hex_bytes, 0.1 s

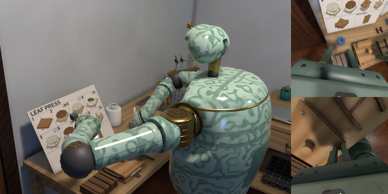R 17 881 1253, -1 100 0, 91 1 41, 14. L -232 736 1095, -27 80 54, 89 -1 45, 42. Base. Camera 1759, 2 42 91, 100 -4 0

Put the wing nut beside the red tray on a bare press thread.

8008008008028008D8FF38008008008008008009E7800800800
